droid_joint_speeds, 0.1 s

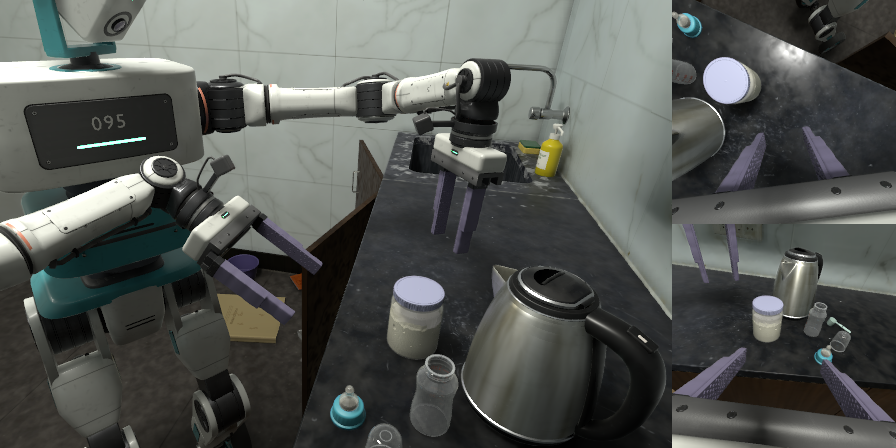R joints 76 6 -90 118 -158 81 77, 437 157 108, 68 49 -54, 59 -81 0, 120. L joints 93 60 -77 76 -90 106 -93, 502 429 139, -1 -4 -100, -94 33 -1, 60. Torso joints 327. Camera 871 -136 482, -69 57 -45, 63 78 3

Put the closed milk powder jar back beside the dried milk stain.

[0.01, 0.21, 0.01, 0.36, 0.01, 0.15, 0.05, 0.06, -0.18, 0.32, 0.20, 0.50, 0.41, -0.29, 1.77, 0.22, -0.003]
